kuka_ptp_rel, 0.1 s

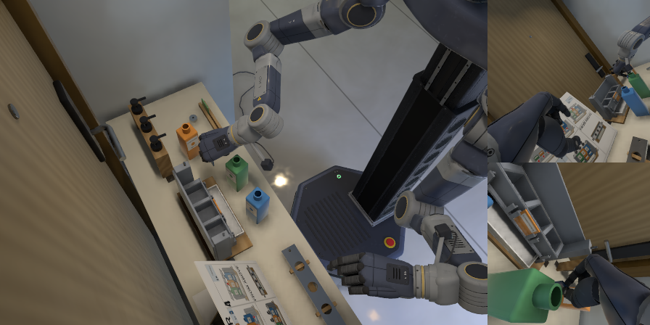R joints 41 51 -93 98 2 -90 46, 523 -206 108, 6 -49 -87, 100 1 7, 0, tips 15 42 124, 16 54 125, 7 45 63, -10 42 56, -22 41 51. L joints 20 18 29 112 67 -104 -54, 438 264 254, 44 -37 -82, -63 53 -57, 26, tips 15 -19 124, 15 -75 125, 6 -43 74, -10 -41 66, -21 -39 60. Torso joints 630. Base. Camera 707 345 1058, -23 -44 -87, -87 49 -1

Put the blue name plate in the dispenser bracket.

R: PTP_REL {A1 -4.15, A2 0.65, A3 1.74, A4 -2.24, A5 -0.22, A6 -1.04, A7 0.57}
L: GRIP(25.9)
